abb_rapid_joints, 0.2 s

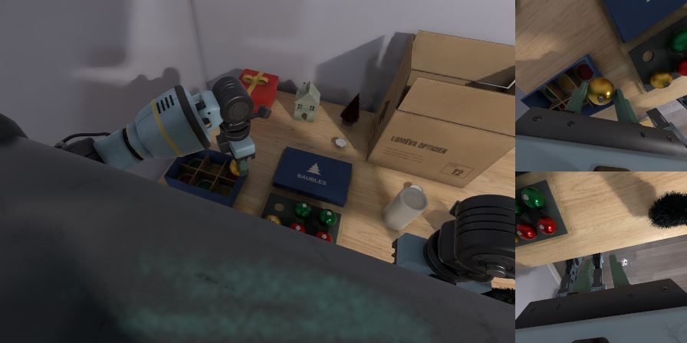R joints 70 50 -82 136 -112 94 -96, 275 -186 949, 0 -1 -100, 0 -100 1, 30. L joints 51 34 -51 98 54 -101 2, 445 215 896, 0 0 -100, -70 -71 0, 47. Torso joints 515. Base. Head 21 54. Camera 82 26 1430, 54 20 -81, 35 -94 0
T_ROB_R: MoveAbsJ [70.0,50.1,-81.8,136.3,-111.8,93.7,-95.8], vmax, fine, tool0;
T_ROB_R: g_MoveTo 30.1;
T_ROB_L: MoveAbsJ [51.3,34.3,-50.8,97.9,53.9,-101.1,1.9], vmax, fine, tool0;
T_ROB_L: g_MoveTo 47.5;
Set_torso [515.4];
Set_base [0.0,0.0,0.0];
Set_head [20.7,54.5];

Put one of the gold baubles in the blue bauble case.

T_ROB_L: MoveAbsJ [50.9,38.5,-49.0,96.4,55.6,-99.3,-3.0], vmax, fine, tool0;
T_ROB_L: g_MoveTo 45.2;
Set_base [-0.1,-0.1,0.0];
Set_head [20.7,54.6];
